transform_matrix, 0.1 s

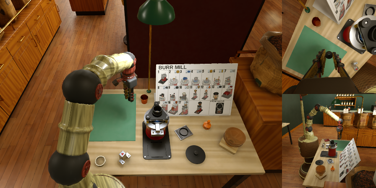R 454 -401 233, 1 0 -100, -99 -12 -1, 25. Base. Camera -230 -119 1084, 59 -31 -75, -47 -88 -1
matrix: 0.117 -0.993 0.007 0.454 -0.993 -0.117 0.002 -0.401 -0.001 -0.007 -1.000 0.233; gripper: 0.025
base: 0.000 0.000 0.000

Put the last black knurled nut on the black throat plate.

matrix: 0.002 -1.000 -0.002 0.412 -1.000 -0.002 -0.001 -0.428 0.001 0.002 -1.000 0.256; gripper: 0.015
